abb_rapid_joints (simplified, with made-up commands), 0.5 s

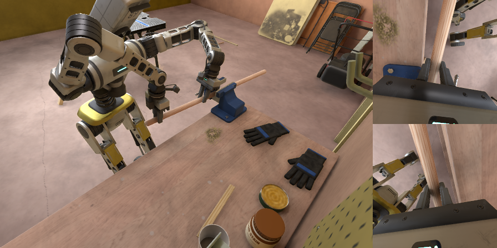R joints 143 3 -129 120 -45 46 6, 302 -15 78, 1 0 -100, 95 -30 1, 24. L joints 113 64 -112 113 -68 78 -63, 381 233 79, -8 -25 -96, -95 30 0, 24. Torso joints 375. Camera 766 -557 708, -37 63 -68, 83 55 6
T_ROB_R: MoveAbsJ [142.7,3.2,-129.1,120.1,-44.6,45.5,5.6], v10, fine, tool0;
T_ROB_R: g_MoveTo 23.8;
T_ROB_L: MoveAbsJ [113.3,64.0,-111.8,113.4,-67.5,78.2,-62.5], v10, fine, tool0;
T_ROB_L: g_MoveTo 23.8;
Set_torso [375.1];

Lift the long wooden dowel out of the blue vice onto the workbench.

T_ROB_R: MoveAbsJ [139.2,7.4,-130.0,112.6,-45.4,52.7,-6.9], v100, fine, tool0;
T_ROB_R: g_MoveTo 0.1;
T_ROB_L: MoveAbsJ [114.3,61.5,-110.8,110.2,-66.5,78.7,-57.5], v50, fine, tool0;
T_ROB_L: g_MoveTo 0.0;
